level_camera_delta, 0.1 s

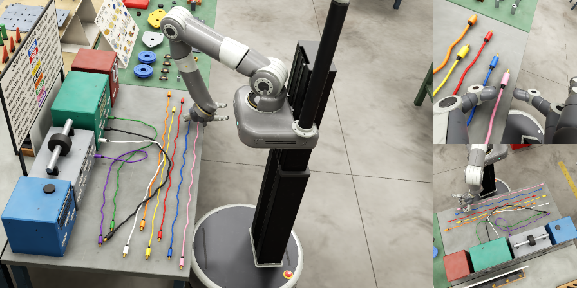R 57 1457 1776, -5 75 66, 96 -14 22, 30, tips 0 -28 158, 30 125 156, 0 25 160, -30 123 159. Base. Camera 1490, 6 67 74, 100 -9 0

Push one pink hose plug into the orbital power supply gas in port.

R500507512500502500492t500504500i500500500m500495500r500502498 B500500500
